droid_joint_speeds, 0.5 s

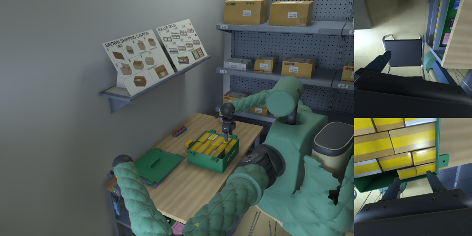R joints 84 58 -84 138 84 -101 63, 530 -231 163, 4 -15 -99, 26 -95 16, 69. L joints 59 104 -57 126 97 -88 24, 474 607 222, 0 0 -100, 0 -100 0, 110. Torso joints 631. Base. Camera -371 1120 1103, 64 -63 -44, -72 -69 -5

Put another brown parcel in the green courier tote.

[0.01, 0.27, 0.02, -0.32, -0.01, 0.12, -1.08, 0.33, 0.00, 0.00, 0.00, -0.01, 0.00, 0.00, -0.01, 0.00, -0.001, 0.000, 0.000, 0.000]
